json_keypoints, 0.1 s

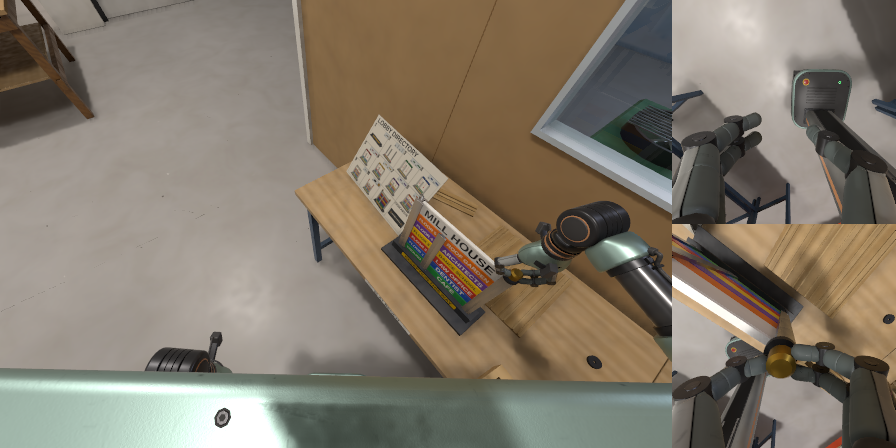R 383 -432 329, 0 0 -100, -26 -97 0, 19, tips 0 -22 130, 12 15 130, -12 13 130. L 152 251 241, 0 3 -100, -4 -100 -3, 49, tips 0 34 146, 12 -32 146, -12 -32 146. Base. Camera 121 0 943, 55 1 -83, 2 -100 0
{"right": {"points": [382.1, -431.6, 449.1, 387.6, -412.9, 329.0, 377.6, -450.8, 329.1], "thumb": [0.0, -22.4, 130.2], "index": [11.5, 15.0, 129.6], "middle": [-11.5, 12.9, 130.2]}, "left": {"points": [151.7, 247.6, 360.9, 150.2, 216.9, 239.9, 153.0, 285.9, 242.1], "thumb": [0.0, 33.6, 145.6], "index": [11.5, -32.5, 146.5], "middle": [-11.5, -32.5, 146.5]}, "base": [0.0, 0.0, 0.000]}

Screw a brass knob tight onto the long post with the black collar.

{"right": {"points": [381.8, -429.2, 448.1, 390.2, -420.5, 328.1, 373.9, -438.7, 328.1], "thumb": [0.0, -15.2, 126.5], "index": [11.5, 9.2, 127.6], "middle": [-11.5, 8.7, 128.6]}, "left": {"points": [151.7, 247.4, 360.9, 150.1, 216.6, 239.8, 152.9, 286.1, 242.1], "thumb": [0.0, 33.8, 145.6], "index": [11.5, -32.8, 146.5], "middle": [-11.5, -32.8, 146.5]}, "base": [0.0, -0.1, 0.000]}
